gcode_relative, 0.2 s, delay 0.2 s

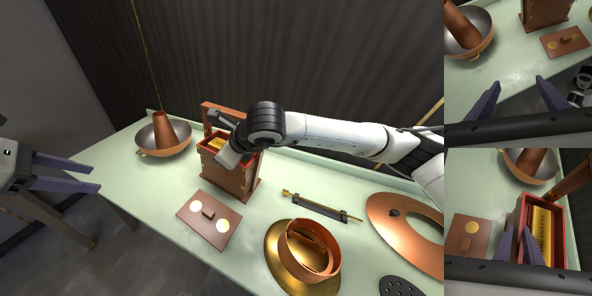R 509 -34 187, 54 27 -79, 72 -63 28, 22. L 448 330 198, 36 -45 -82, -78 -62 0, 80. Base. Head -6 40. Camera 154 -8 526, 76 -8 -64, -10 -100 0

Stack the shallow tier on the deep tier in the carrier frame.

T1 G91 G1 X2.4 Y-2.0 Z-0.1 A0.0 B0.0 C0.0 S21.5
